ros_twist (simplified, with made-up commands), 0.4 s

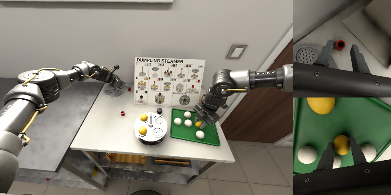R 512 -251 31, 0 0 -100, -86 -51 0, 33. L 773 216 60, 44 -56 -71, -79 -62 0, 38. Base. Camera 132 8 583, 71 7 -70, 9 -100 0

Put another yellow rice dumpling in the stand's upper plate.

right_twist: {linear: {x: -0.041, y: 0.094, z: 0.122}, angular: {x: 0.01, y: 0.00, z: -0.20}}
right_gripper: {position: 0.031}
left_twist: {linear: {x: 0.000, y: 0.000, z: 0.000}, angular: {x: 0.00, y: 0.00, z: 0.00}}
left_gripper: {position: 0.038}
cmd_vel: {linear: {x: 0.000, y: 0.000}, angular: {z: 0.000}}
